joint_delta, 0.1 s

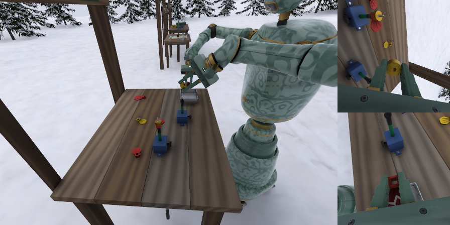R joints 109 45 -118 107 -62 34 -56, 486 -81 145, 8 71 -70, 99 -12 -1, 18. L joints 139 72 -122 130 84 -61 147, 515 270 295, 73 -21 -65, 56 -37 74, 25. Torso joints 308. Base. Camera 521 830 546, 9 -82 -56, -100 -8 -4

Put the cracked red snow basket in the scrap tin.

R472543475506477490475482 L500500500500500500501475
